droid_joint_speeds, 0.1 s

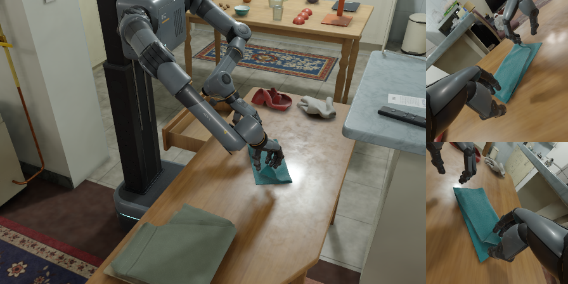R joints 73 63 -118 62 -8 39 83, 620 -317 788, -2 -4 -100, 50 87 -4, 34, tips 17 21 124, 26 72 125, 6 72 125, -15 72 121. L joints 58 16 -90 94 16 -80 100, 493 -136 784, 5 0 -100, -100 5 -5, 35, tips 16 -21 124, 26 -73 125, 6 -73 124, -15 -73 121. Torso joints 637. Base. Camera 884 -1415 1657, -32 76 -57, 93 38 -1

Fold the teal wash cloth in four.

[0.38, -0.28, -0.38, -0.17, -0.36, 0.23, 0.36, 0.64, 0.000, 0.000, 0.000, 0.000, 0.000, 0.000, 0.000, 0.000, 0.000, 0.000, 0.000, 0.000, 0.01, 0.48, 0.02, 0.42, -0.03, 0.43, -0.35, 0.63, 0.000, 0.000, 0.000, 0.000, 0.000, 0.000, 0.000, 0.000, 0.000, 0.000, 0.000, 0.000, 0.000, 0.000, 0.000, 0.00]
